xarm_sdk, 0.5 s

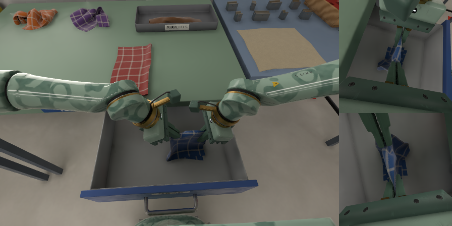R 397 -119 789, 0 30 -95, 100 3 0, 4. L 395 -33 828, 1 -56 -83, -100 -2 0, 3. Base. Head -3 56. Camera 176 -4 1270, 56 -3 -83, -5 -100 0
right.set_servo_cartesian([397.3, -119.2, 789.1, 179.7, -17.6, 91.7])
right.set_gripper_position(34)
left.set_servo_cartesian([395.5, -33.4, 828.4, -179.8, -33.7, -89.0])
left.set_gripper_position(22)
base.move(0.0, 0.0, 0.0)
head.move(-3.1, 56.1)

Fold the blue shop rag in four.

right.set_servo_cartesian([379.4, -127.3, 758.1, 179.7, -17.6, 91.7])
right.set_gripper_position(0)
left.set_servo_cartesian([377.9, -40.0, 797.2, -179.8, -33.8, -89.0])
left.set_gripper_position(0)
base.move(0.2, 0.0, 0.0)
